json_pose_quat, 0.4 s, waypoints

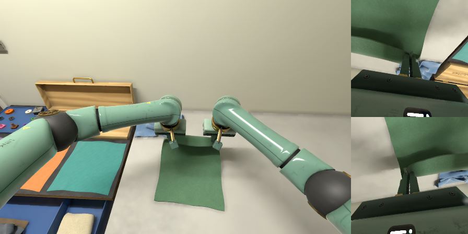R 578 -52 942, 27 3 -96, -13 99 0, 4. L 551 120 937, 27 3 -96, -14 99 0, 4. Base. Head 11 43. Camera 121 16 1467, 72 15 -68, 20 -98 0
{"right": {"position": [0.578, -0.052, 0.942], "rotation": [0.139, -0.067, 0.988, 0.008], "gripper": 0.004}, "left": {"position": [0.551, 0.120, 0.937], "rotation": [0.135, -0.067, 0.988, 0.007], "gripper": 0.004}, "base": [0.000, 0.000, 0.000], "head": [0.200, 0.749]}

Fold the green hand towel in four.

{"right": {"position": [0.530, -0.059, 0.944], "rotation": [0.137, -0.066, 0.988, 0.005], "gripper": 0.003}, "left": {"position": [0.504, 0.117, 0.938], "rotation": [0.134, -0.067, 0.989, 0.008], "gripper": 0.002}}
